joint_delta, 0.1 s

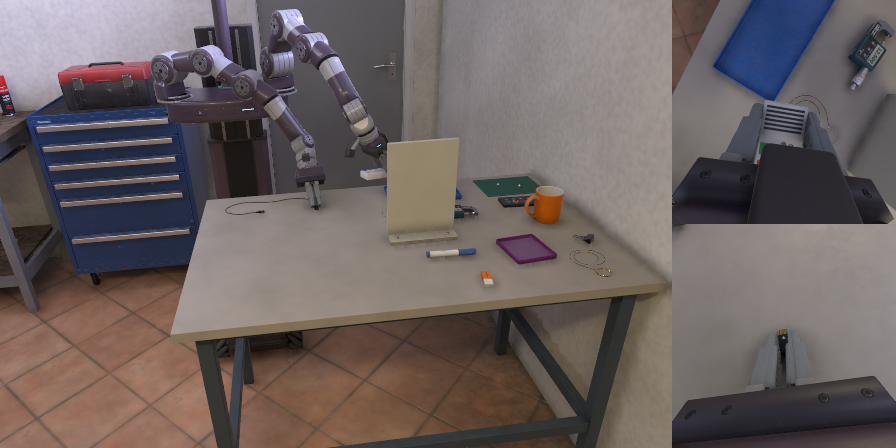R joints -64 80 25 38 100 -38 125, 428 271 818, 71 8 -70, 12 -99 1, 12. L joints 28 36 64 34 -38 42 108, 460 504 928, -5 44 -90, 95 30 10, 49. Torso joints 803. Base. Camera 1977 159 1522, -89 10 -45, 13 99 -4

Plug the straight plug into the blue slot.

R500491503507501500499489 L497497501501501502502490 B500500500
